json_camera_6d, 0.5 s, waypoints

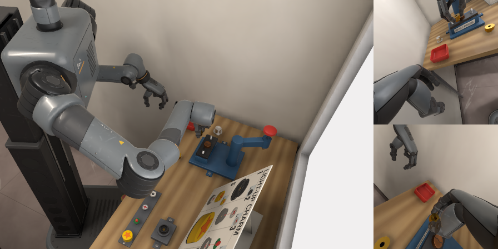R 50 29 1156, -6 71 70, 22 -68 70, 17, tips 17 30 123, 25 63 125, 6 63 124, -14 43 56. L -147 -89 1325, -17 70 69, -98 -7 -17, 40, tips 17 -18 123, 26 -75 124, 6 -75 125, -13 -40 67. Base. Camera 932, 6 -70 -71
{"right": {"position": [0.050, 0.029, 1.156], "rotation": [-0.973, -0.200, 0.115, 0.222, -0.677, 0.702], "gripper": 0.017, "thumb": [0.017, 0.030, 0.123], "index": [0.025, 0.063, 0.125], "middle": [0.006, 0.063, 0.124], "ring": [-0.014, 0.043, 0.056]}, "left": {"position": [-0.147, -0.089, 1.325], "rotation": [0.069, 0.709, -0.702, -0.983, -0.070, -0.168], "gripper": 0.040, "thumb": [0.017, -0.018, 0.123], "index": [0.026, -0.075, 0.124], "middle": [0.006, -0.075, 0.125], "ring": [-0.013, -0.040, 0.067]}, "base": [0.000, 0.000, 0.000]}

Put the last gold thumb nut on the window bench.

{"right": {"position": [0.003, 0.039, 1.166], "rotation": [-0.528, -0.625, 0.574, 0.847, -0.338, 0.411], "gripper": 0.002, "thumb": [0.021, 0.055, 0.114], "index": [0.024, 0.049, 0.120], "middle": [0.006, 0.052, 0.119], "ring": [-0.013, 0.043, 0.056]}, "left": {"position": [-0.146, -0.089, 1.325], "rotation": [0.070, 0.710, -0.701, -0.983, -0.069, -0.168], "gripper": 0.041, "thumb": [0.017, -0.018, 0.123], "index": [0.026, -0.075, 0.124], "middle": [0.006, -0.075, 0.125], "ring": [-0.013, -0.040, 0.066]}, "base": [0.000, 0.000, 0.000]}
